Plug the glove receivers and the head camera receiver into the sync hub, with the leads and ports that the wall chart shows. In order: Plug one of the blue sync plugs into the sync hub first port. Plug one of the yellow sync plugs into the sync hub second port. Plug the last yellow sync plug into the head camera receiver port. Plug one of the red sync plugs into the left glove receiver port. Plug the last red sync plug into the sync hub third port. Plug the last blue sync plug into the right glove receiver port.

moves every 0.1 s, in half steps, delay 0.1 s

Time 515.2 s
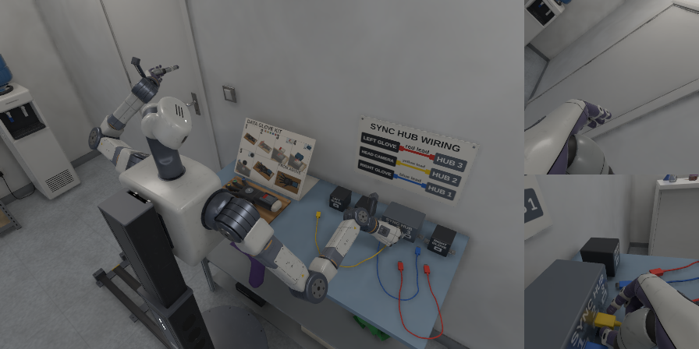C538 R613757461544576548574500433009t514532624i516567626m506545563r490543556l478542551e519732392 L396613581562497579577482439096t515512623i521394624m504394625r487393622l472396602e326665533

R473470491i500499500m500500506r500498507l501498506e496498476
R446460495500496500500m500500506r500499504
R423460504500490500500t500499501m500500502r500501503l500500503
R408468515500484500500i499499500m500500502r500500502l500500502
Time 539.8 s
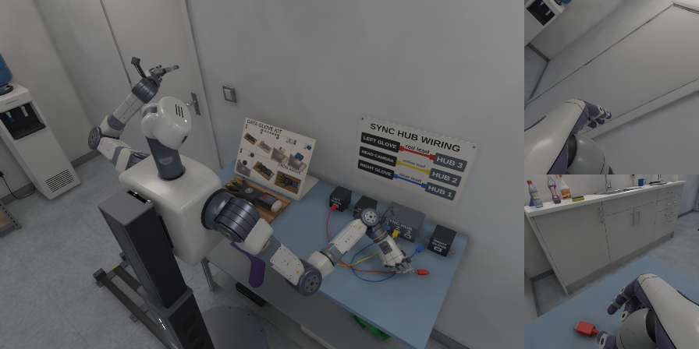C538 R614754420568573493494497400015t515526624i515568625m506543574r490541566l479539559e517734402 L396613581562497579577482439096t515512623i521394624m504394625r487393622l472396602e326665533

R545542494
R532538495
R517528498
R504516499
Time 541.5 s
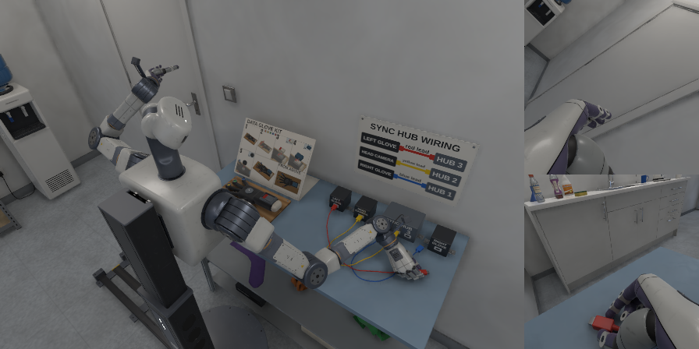C538 R624763419568573493494497400008t516529624i515560626m506544574r490541566l479539559e521730406 L396613581562497579577482439096t515512623i521394624m504394625r487393622l472396602e326665533

Rt500510497i502490496m500500498r500500498l500501498
R501492502500496500500m500500497r500500497l501500497
R503476505500492502500t500508498i501493498
R504462509500482500500m500500497r500500497l501500497
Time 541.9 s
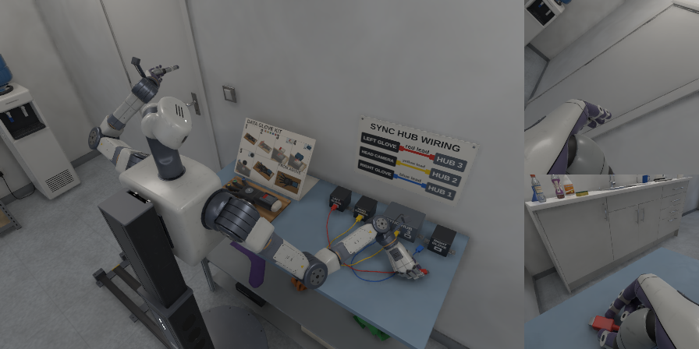C538 R624762420568573495495497400006t515530624i516558625m506544572r490540564l479539557e521731406 L396613581562497579577482439096t515512623i521394624m504394625r487393622l472396602e326665533

R502456517500472500500t501507498m500500497r500500497e493504461
R497460522502464500500t501508498i501492498m500500497l500500498
R491466527502462500500i501493498m500500497r499500497l500500498
R489476530502460500500i501492498m500500497l500500498
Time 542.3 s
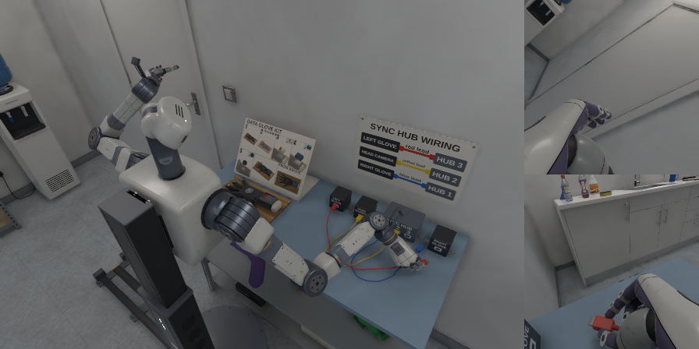C538 R624754424567573509516498401006t515530624i516558625m506544569r491540561l479539555e520731399 L396613581562497579577482439096t515512623i521394624m504394625r487393622l472396602e326665533

R486484532502460500500i501493497m500500497r500500497l500501498
R484490531502462500500m500500497r500501497
R482496533502462500500m500500497l500501499
R482500533502462500500e489500454
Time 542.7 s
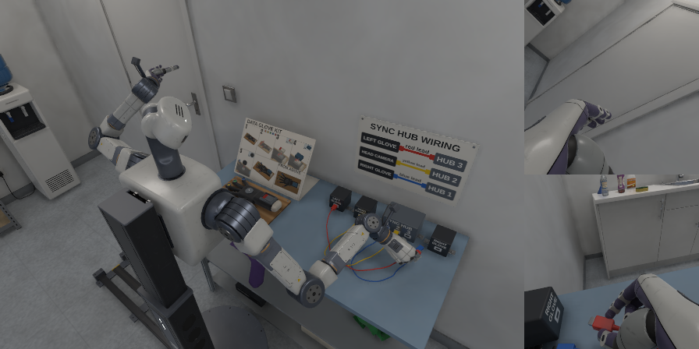C538 R620750431562574527542498409006t515530624i516558625m506544565r490541558l479540552e517733391 L396613581562497579577482439096t515512623i521394624m504394625r487393622l472396602e326665533

R483506535502460500500e491496453
R485512537502460500500t502508498i501492498m500501499r500501499l500501499e493494459
R488518540502460500500e496494466
R498524543502466500500t502510497i502490497m500501499l500501499e504494483
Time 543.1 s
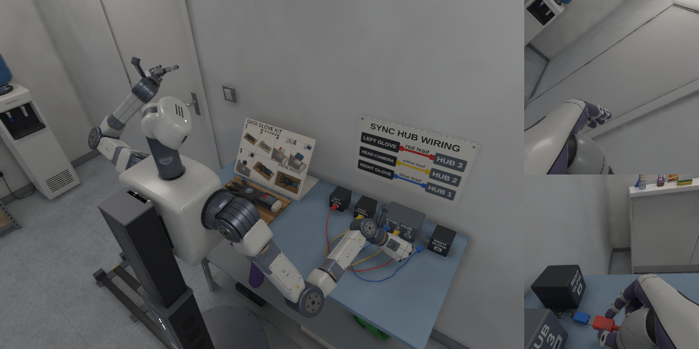C538 R616753440550573546568500426007t516530624i516559625m506545563r490542557l478541551e515732381 L396613581562497579577482439096t515512623i521394624m504394625r487393622l472396602e326665533

R509528546502476500500t501508498i501492498r499501499e511494505
R519524542502486500500i501493498
R519516531
R514506520500498500500t500507498r500501500
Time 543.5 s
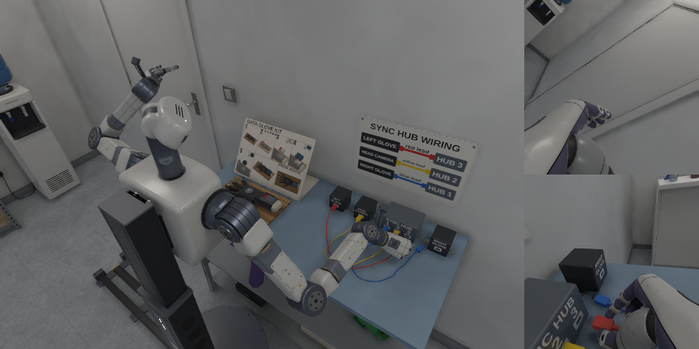C538 R618757448544573552576500435007t516530624i516559626m506545563r490542556l478542551e516731382 L396613581562497579577482439096t515512623i521394624m504394625r487393622l472396602e326665533

hold
hold
hold
hold
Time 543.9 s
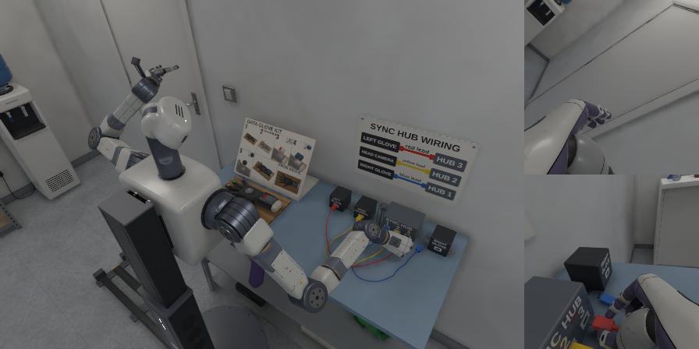C538 R620757450544573552576500435007t516530624i516559626m506545563r490543556l478542551e518731385 L396613581562497579577482439096t515512623i521394624m504394625r487393622l472396602e326665533

R503502505
R506502508
R508502510
R508500510
hold
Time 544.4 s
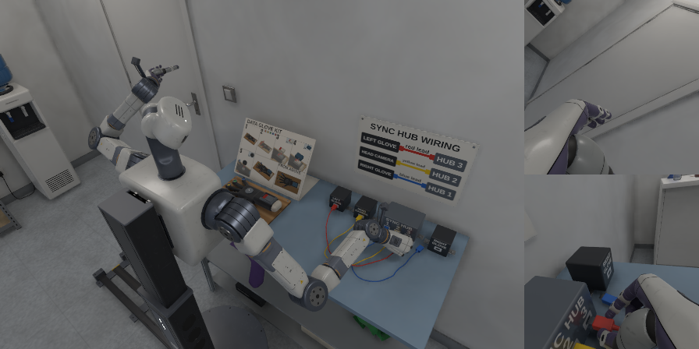C538 R621758451544573552576500435007t516530624i516559626m506545563r490543556l478542551e518731387 L396613581562497579577482439096t515512623i521394624m504394625r487393622l472396602e326665533

hold
Rt502509498i502491497
Rt502511497i502489496
Rt502513496i502487495
